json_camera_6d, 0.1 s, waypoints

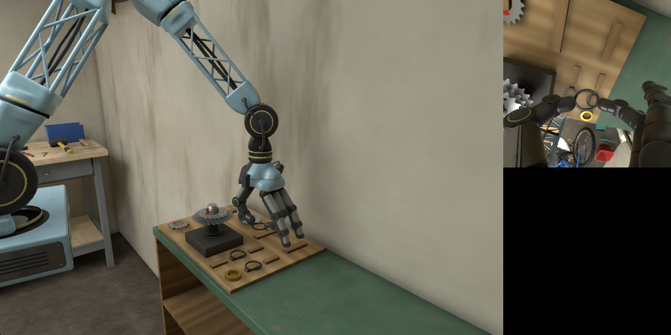R 22 153 916, 0 97 25, 77 16 -61, 34, tips 0 -31 158, 30 103 173, 0 26 160, -30 102 172. Camera 505, -2 -96 -28
{"arm": {"position": [0.022, 0.153, 0.916], "rotation": [0.634, -0.188, 0.750, 0.773, 0.157, -0.614], "gripper": 0.034, "thumb": [0.000, -0.031, 0.158], "index": [0.030, 0.103, 0.173], "middle": [0.000, 0.026, 0.160], "ring": [-0.030, 0.102, 0.172]}}

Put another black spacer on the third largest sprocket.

{"arm": {"position": [-0.021, 0.118, 0.934], "rotation": [0.626, -0.123, 0.770, 0.779, 0.155, -0.608], "gripper": 0.020, "thumb": [0.000, -0.027, 0.157], "index": [0.030, 0.102, 0.173], "middle": [0.000, 0.023, 0.159], "ring": [-0.030, 0.102, 0.172]}}
